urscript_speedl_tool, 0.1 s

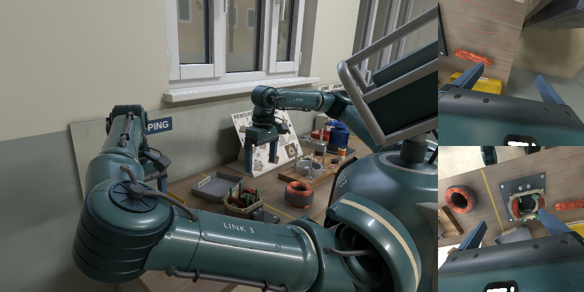R 132 324 775, 0 100 0, -72 0 -69, 110. L -180 333 525, 0 100 0, -72 0 -69, 110. Base. Camera 521, 0 32 95, 100 0 0

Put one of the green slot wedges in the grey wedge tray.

speedl(in_tool([0.000, 0.000, 0.000, 0.00, 0.00, 0.00]), a=5) # right
rq_move(0) # right
speedl(in_tool([0.000, 0.000, 0.000, 0.00, 0.00, 0.00]), a=5) # left
rq_move(0) # left
set_base([0.169, 0.085, -0.02])
